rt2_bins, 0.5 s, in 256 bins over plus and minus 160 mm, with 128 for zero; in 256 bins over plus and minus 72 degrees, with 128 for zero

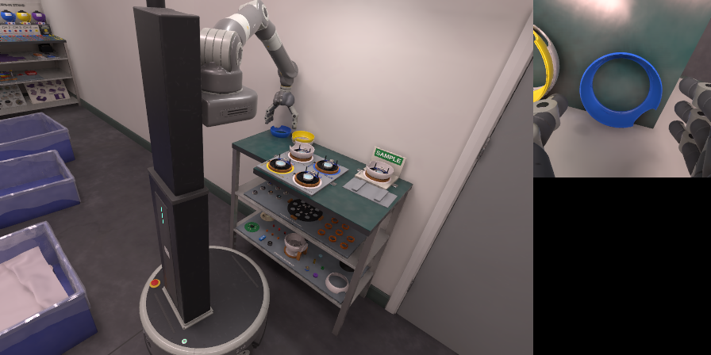R 649 339 75, 0 0 -100, -44 90 0, 130, tips 0 -78 176, 30 75 178, 0 76 178, -30 75 178. Base. Camera -406 -824 674, 55 65 -53, 79 -60 9

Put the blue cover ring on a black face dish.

0 129 127 108 128 128 128 37 128 128 128 128 128 128 128 128 128 128 128 128 128 128 128
